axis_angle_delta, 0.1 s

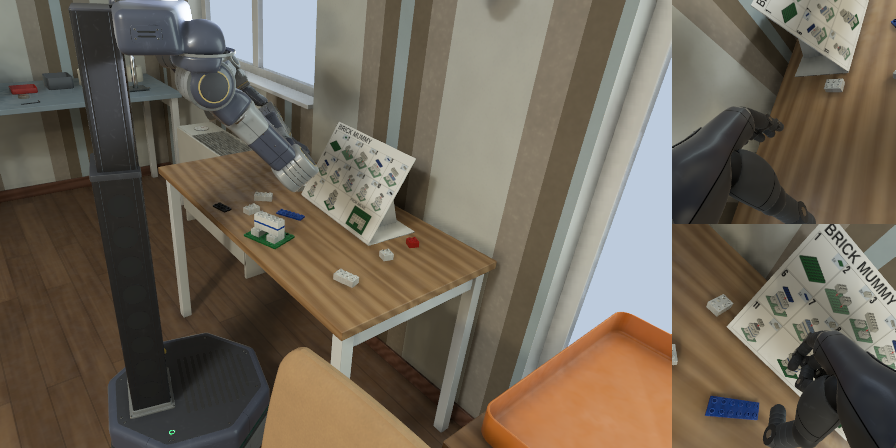R 407 158 157, 0 0 -100, 93 36 0, 27, tips 16 17 106, 16 76 107, 6 43 74, -10 40 66, -21 39 60. L 400 584 202, 0 0 -100, -83 56 0, 96, tips 15 12 123, 21 -106 124, 4 -106 125, -13 -107 122, -28 -104 102. Base. Camera -90 -1272 765, 37 80 -46, 92 -39 6

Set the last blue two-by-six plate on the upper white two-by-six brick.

right position: -0.6 0.2 -4.8; rotation: 0.01 0.00 1.00 8.1; thumb: 0.0 -0.1 0.0; index: 0.0 -0.1 0.0; middle: 0.0 0.0 0.0; ring: 0.0 0.0 0.0; little: 0.0 0.0 0.0
left position: 0.0 0.0 0.0
base: 0.0 0.0 0.0
